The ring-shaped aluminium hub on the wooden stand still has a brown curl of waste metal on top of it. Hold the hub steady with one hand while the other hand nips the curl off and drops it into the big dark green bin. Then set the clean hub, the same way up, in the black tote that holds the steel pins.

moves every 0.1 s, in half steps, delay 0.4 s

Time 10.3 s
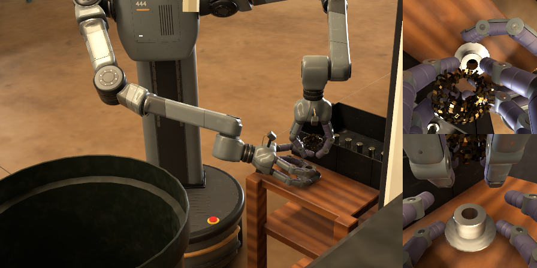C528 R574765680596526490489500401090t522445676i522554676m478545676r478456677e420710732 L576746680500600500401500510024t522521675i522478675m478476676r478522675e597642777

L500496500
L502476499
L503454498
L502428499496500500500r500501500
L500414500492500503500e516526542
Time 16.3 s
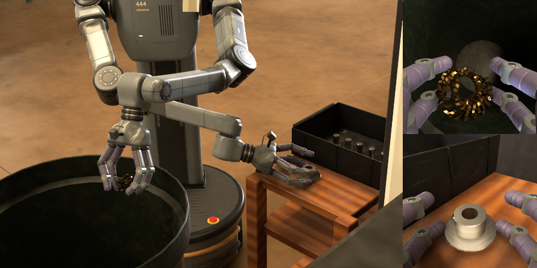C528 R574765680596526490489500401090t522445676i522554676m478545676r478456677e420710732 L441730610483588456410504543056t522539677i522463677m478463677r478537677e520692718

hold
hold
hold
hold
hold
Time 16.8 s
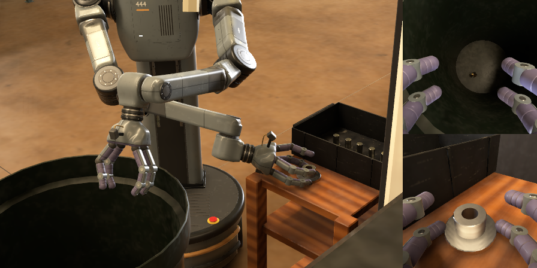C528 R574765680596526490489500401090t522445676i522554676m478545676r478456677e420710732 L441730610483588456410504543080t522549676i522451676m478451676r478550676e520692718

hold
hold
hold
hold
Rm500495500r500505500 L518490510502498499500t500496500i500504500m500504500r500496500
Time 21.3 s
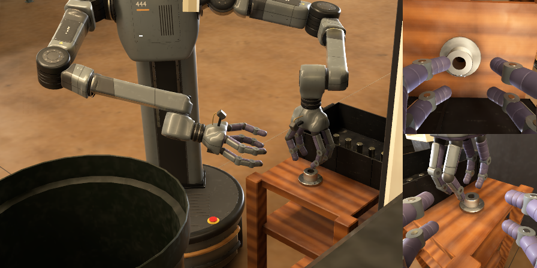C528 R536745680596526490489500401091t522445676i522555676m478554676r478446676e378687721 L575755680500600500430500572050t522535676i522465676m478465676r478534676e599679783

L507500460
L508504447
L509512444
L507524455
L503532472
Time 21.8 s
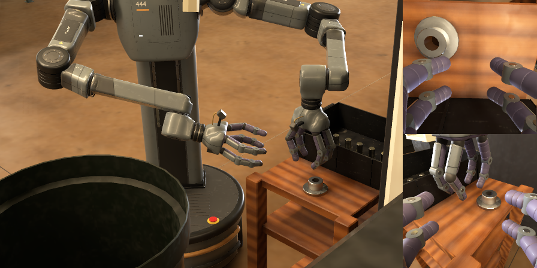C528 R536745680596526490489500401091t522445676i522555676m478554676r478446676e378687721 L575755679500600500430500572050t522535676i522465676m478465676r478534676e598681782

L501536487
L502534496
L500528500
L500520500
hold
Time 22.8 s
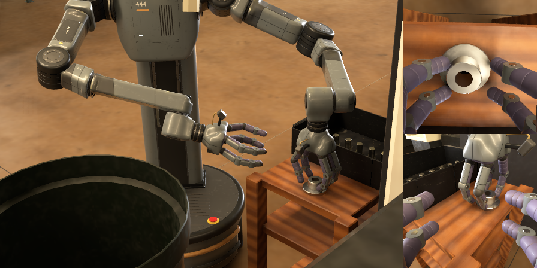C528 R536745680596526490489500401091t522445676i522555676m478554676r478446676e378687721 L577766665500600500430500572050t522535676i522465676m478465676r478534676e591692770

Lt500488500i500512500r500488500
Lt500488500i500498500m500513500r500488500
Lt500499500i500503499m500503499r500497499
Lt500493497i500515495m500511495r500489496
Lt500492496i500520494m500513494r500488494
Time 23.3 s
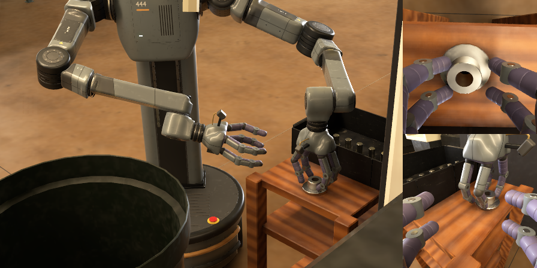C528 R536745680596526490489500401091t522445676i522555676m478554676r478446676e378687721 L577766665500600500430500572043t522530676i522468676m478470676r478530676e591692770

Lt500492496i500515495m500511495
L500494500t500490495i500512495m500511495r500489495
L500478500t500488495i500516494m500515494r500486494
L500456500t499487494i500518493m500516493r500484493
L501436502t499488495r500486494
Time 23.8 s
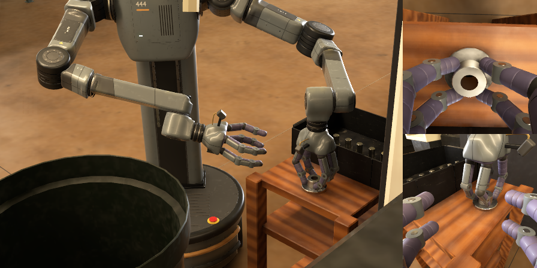C528 R536745680596526490489500401091t522445676i522555676m478554676r478446676e378687721 L577766665500600500430500572024t522520675i522478675m478483674r478517674e591692770

L502420503t499486494i500519492m500516493r500485493
L504412507t499484493i500523490m500519491r500482492
L507412507t499481492i500526488m500522489r500479490e507482503
L508422509t499480491i500528487m500524488r500478489
L508438509
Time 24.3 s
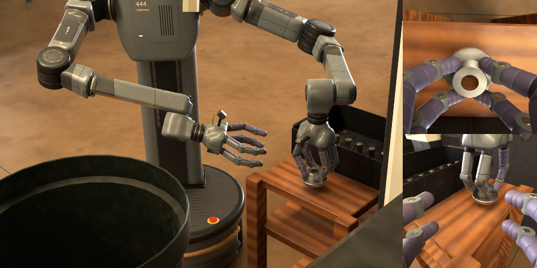C528 R536745680596526490489500401091t522445676i522555676m478554676r478446676e378687721 L577758665500600500430500572021t523519674i522480674m478486673r478514672e592690771

L503464505m500523489
L501488502
hold
hold
L508498516
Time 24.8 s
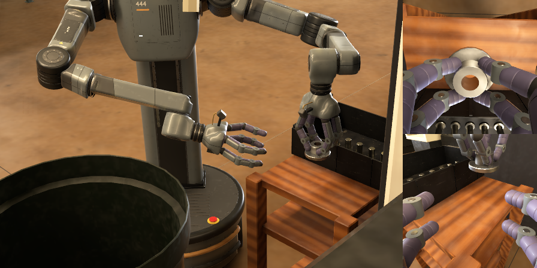C528 R536745680596526490489500401091t522445676i522555676m478554676r478446676e378687721 L579736667500600499430500572020t523519674i522480674m478487672r478513672e594684772

L518498536
L530498554
L536498563
L538498566
L535498565
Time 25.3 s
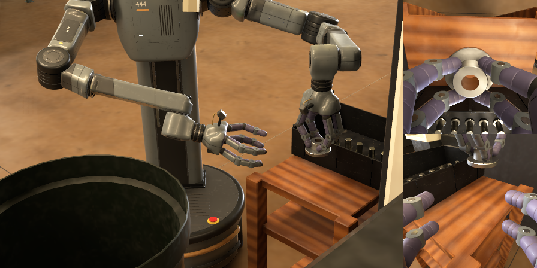C528 R536745680596526490489500401091t522445676i522555676m478554676r478446676e378687721 L580735669500600500430500572020t524519674i522480674m478487672r478513672e595683773

L536496567e509386561
L540496572i501528487m501521489r501479489e498388559
L542506573
L538520570
L528538551
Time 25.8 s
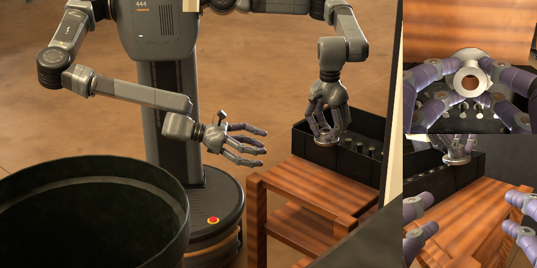C528 R537745680596526490489500401091t522445676i522555676m478554676r478446676e378688721 L588735683500600500430500572020t524519674i522480674m478487672r478513672e602662791

L516554525i501528488m501521490r501479490
L505564508i501528488m501521490r501479490
L501562502i501528487m501521489r501479489
L501554502i501528487m501521490r501479490
L499546503i501528487m501521490r501479490
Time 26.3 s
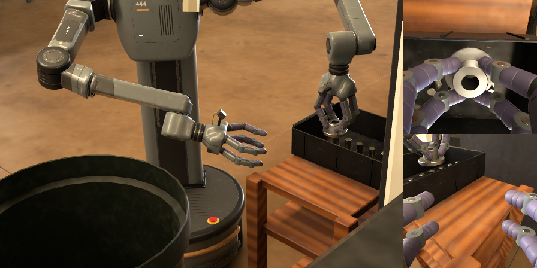C528 R536744680596526490489500401091t522445676i522555676m478554676r478446676e378688721 L599738702500600500430500572020t524519674i522480674m478487672r478513672e599639804

L498540501i501528487m501521490r501479490
L497536499i501528487m501521490r501479490
L500530500i501528487m501521490r501479490
L500522500i502528487m502521490r502479490
L500516500i502528487m502521490r502479490
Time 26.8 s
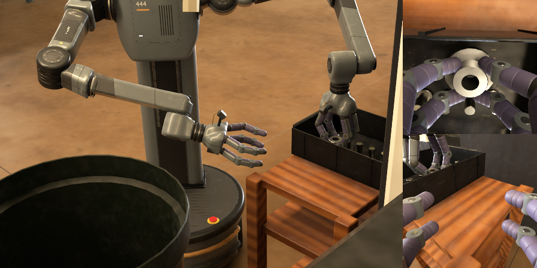C528 R536745680596526490489500401091t522445676i522555676m478554676r478446676e378687721 L600756704500600500430500572019t524519674i522480674m478487672r478513672e601645801

L498510501i502528487m502521490r502479490
L498506501i502528487m502521490r502479490
Li502528487m502521490r502479490
Li502528487m502521490r502480490
Li502528487m502521490r502480490
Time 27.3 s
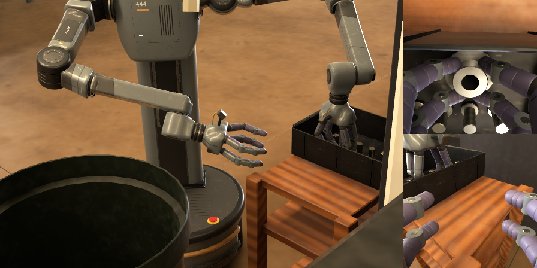C528 R536745680596526490489500401091t522445676i522555676m478554676r478446676e378687721 L600764704500600500430500572019t524519674i522480674m478487672r478513672e601649798

Lt498482492i502525489m502519491r502481491
Lt499492497i501512496m501509497r501491497
Lt500501500i500500501m500499500r500501500
L500502500t500502500i500499500m500499500r500502500
Lt500503500i500498500m500497500r500503500
Lt500503500i500497500m500496500r500503500
Lt499511501i500489501m500485502r500515502
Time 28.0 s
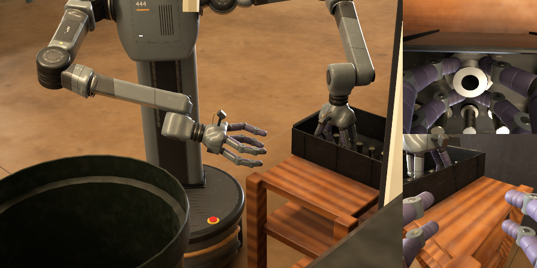C528 R536745680596526490489500401091t522445676i522555676m478554676r478446676e378687721 L600765704500600500430500572021t524519674i522480674m478486673r478513672e601649798

Lt498513501i500487501m500484502r500520503
Lt498510501i500490501m500487502r500518503
Lt499503501r500508502
Li500497501m500497501r500501501
L500484500
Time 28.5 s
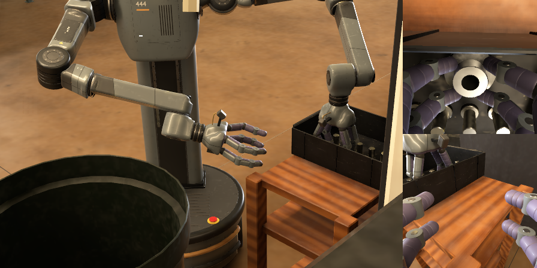C528 R536745680596526490489500401091t522445676i522555676m478554676r478446676e378687721 L600765704500600500430500572032t524525674i522475675m478480673r478519673e601650798

L500462500r500499500
L500436500i500501500m500499500
L498418501
L500406500i500502500
L500400500
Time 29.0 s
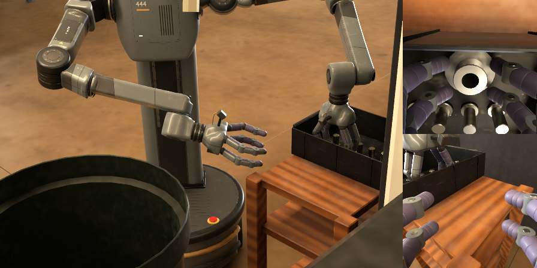C528 R537745680596526490489500401091t522445676i522555676m478554676r478446676e378687721 L600763704500600500430500572050t522534676i522465676m478467676r478534676e601649799

L500402500
L499410498
L500424500
L500438500
L500462500
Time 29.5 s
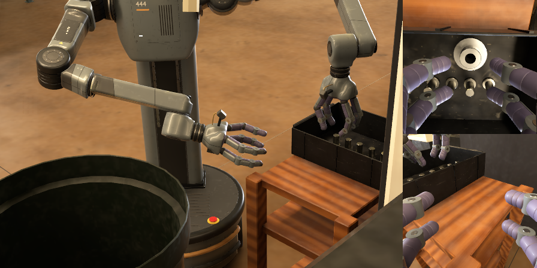C528 R536745680596526490489500401091t522445676i522555676m478554676r478446676e378688721 L600741704500600499430500572049t522534676i522466676m478467676r478534676e599638804

hold
hold
hold
hold
hold
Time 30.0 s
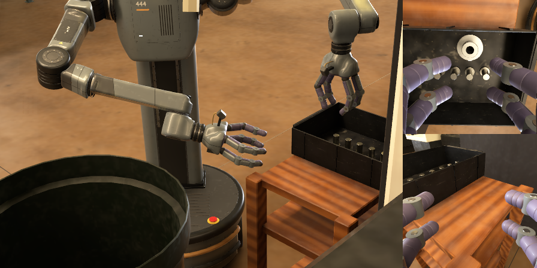C528 R536744680596526490489500401091t522445676i522555676m478554676r478446676e378688721 L600722704500600500430500572049t522534676i522466676m478467676r478533676e597632808

hold
hold
hold
hold
hold
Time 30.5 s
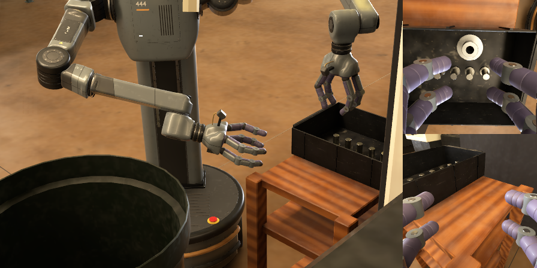C528 R536745680596526490489500401091t522445676i522555676m478554676r478446676e378687721 L600722704500600500430500572049t522534676i522466676m478467676r478533676e597633808

hold
hold
hold
hold
hold
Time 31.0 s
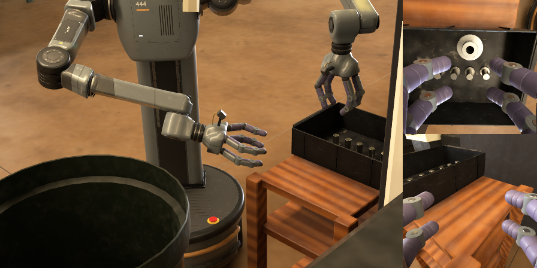C528 R536745680596526490489500401091t522445676i522555676m478554676r478446676e378687721 L600723704500600500430500572049t522534676i522466676m478467676r478533676e597633808

done
